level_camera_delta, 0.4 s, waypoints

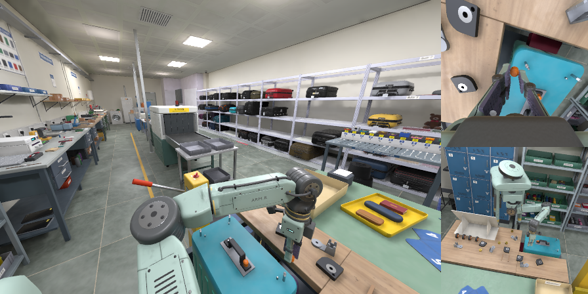R 216 451 350, 0 100 0, -67 0 -74, 15. Base. Head 37 17. Camera 535, 0 29 96, 100 0 0

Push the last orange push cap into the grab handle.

R369501571500487500492 B500500500
